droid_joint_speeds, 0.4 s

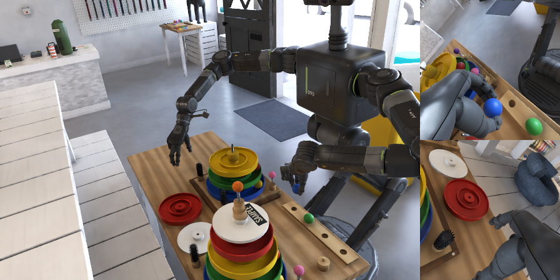R joints 88 54 -105 85 94 -34 -8, 560 -272 132, 0 0 -100, 81 59 0, 96, tips 15 -11 123, 24 105 125, 6 105 126, -10 40 66, -21 39 60. L joints 73 63 -91 121 104 -56 -59, 298 162 135, 0 0 -100, 30 95 0, 29, tips 15 -24 124, 24 -68 126, 7 -69 125, -10 -42 56, -22 -42 51. Torso joints 290. Base. Camera 890 880 845, -33 -81 -48, -90 42 -10

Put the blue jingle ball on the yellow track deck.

[0.00, 0.00, 0.00, 0.00, 0.00, 0.00, 0.00, 0.00, 0.000, 0.000, 0.000, 0.000, 0.000, 0.000, 0.000, 0.000, 0.000, 0.000, 0.000, 0.000, 0.000, 0.000, 0.000, 0.27, -0.66, -0.03, 0.10, -0.57, 0.20, 1.45, 0.85, 0.000, 0.000, 0.000, 0.000, 0.000, 0.000, 0.000, 0.000, 0.000, 0.000, 0.000, 0.000, 0.000, 0.000, 0.000, 0.000, 0.000, 0.000, 0.000]
